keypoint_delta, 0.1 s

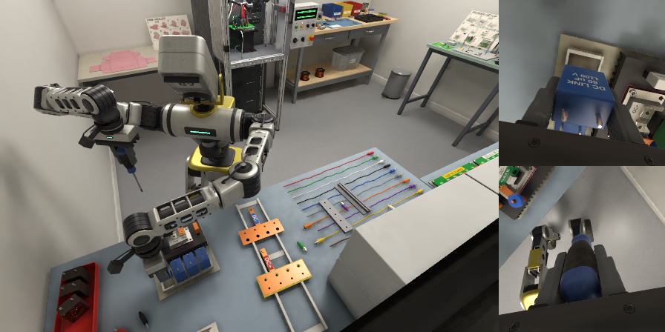R -383 509 558, 0 100 0, -99 0 11, 29. L -254 697 300, 0 100 0, -48 0 88, 50. Base. Camera 807, 0 69 72, 100 0 0

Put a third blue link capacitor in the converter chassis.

R500500500472499503528499497 L501531505502501479492497497
